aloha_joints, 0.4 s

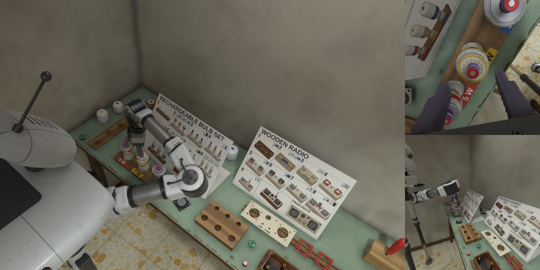R joints 50 104 -75 128 -69 93 131, 580 105 163, 0 0 -100, -76 -64 0, 56. Torso joints 627. Base. Camera 35 -566 1199, 56 37 -74, 62 -78 7
[0.868, 1.816, -1.300, 2.235, -1.209, 1.629, 2.280, 0.51, 0.627, 0.000, 0.000, 0.000]

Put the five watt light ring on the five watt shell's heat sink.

[0.861, 1.816, -1.306, 2.231, -1.212, 1.628, 2.282, 0.51, 0.627, 0.008, 0.015, 0.000]
